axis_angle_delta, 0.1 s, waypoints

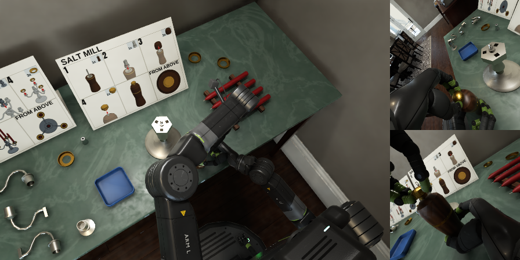R 437 -55 62, 32 88 -34, 94 -34 0, 38, tips 16 21 124, 23 73 125, 6 74 125, -10 43 56, -22 42 51. L 438 -54 176, 1 1 -100, 12 -99 -1, 17, tips 14 -31 124, 24 -63 126, 7 -61 125, -10 -42 56, -22 -42 51. Base. Camera 170 187 1055, 33 -25 -91, -50 -86 6

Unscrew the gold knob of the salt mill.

right position: 0.0 0.0 0.0; rotation: -0.83 0.45 -0.32 0.4; gripper: 2.4; thumb: 0.1 3.4 -1.2; index: -0.1 -1.9 -0.5; middle: -0.1 -1.7 -0.7; ring: 0.1 -0.1 0.0; little: 0.0 0.0 0.0
left position: 0.0 -0.1 0.1; rotation: -0.60 0.78 -0.18 0.2; gripper: 0.3; thumb: 0.0 0.0 0.0; index: 0.0 0.1 0.0; middle: 0.1 0.0 0.0; ring: 0.0 0.0 0.0; little: 0.1 0.1 0.1
base: 0.0 0.0 0.0
